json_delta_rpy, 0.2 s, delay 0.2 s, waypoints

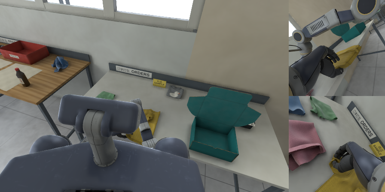R 641 -16 15, 0 0 -100, 96 29 0, 13, tips 16 35 123, 21 62 124, 4 64 124, -13 61 121, -27 63 109. L 426 -22 25, 20 -61 -76, -25 72 -65, 28, tips 18 -23 125, 21 -66 126, 4 -66 125, -13 -64 122, -27 -66 109. Base. Camera -176 -97 923, 75 -2 -66, 0 -100 4

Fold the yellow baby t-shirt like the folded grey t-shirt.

{"right": {"position": {"x": -0.2, "y": -0.1, "z": -0.2}, "rotation": {"roll": -0.2, "pitch": 0.2, "yaw": 0.7}, "grip": 0.04, "thumb": {"thumb_x": 0.2, "thumb_y": 6.0, "thumb_z": -1.6}, "index": {"index_x": 0.0, "index_y": -3.7, "index_z": -0.5}, "middle": {"middle_x": -0.1, "middle_y": -2.1, "middle_z": -0.1}, "ring": {"ring_x": 0.0, "ring_y": -1.9, "ring_z": -0.1}, "little": {"little_x": 0.1, "little_y": -1.8, "little_z": 0.0}}, "left": {"position": {"x": -0.9, "y": 3.8, "z": -3.5}, "rotation": {"roll": 0.1, "pitch": -0.2, "yaw": -0.1}, "grip": 0.09, "thumb": {"thumb_x": -2.1, "thumb_y": -13.7, "thumb_z": -3.2}, "index": {"index_x": 0.0, "index_y": 7.7, "index_z": -2.1}, "middle": {"middle_x": 0.0, "middle_y": 4.7, "middle_z": -1.1}, "ring": {"ring_x": 0.0, "ring_y": 5.9, "ring_z": 0.0}, "little": {"little_x": 0.0, "little_y": 5.1, "little_z": 0.0}}, "base": {"forward": 0.0, "left": -0.1, "turn_left": 0.1}}
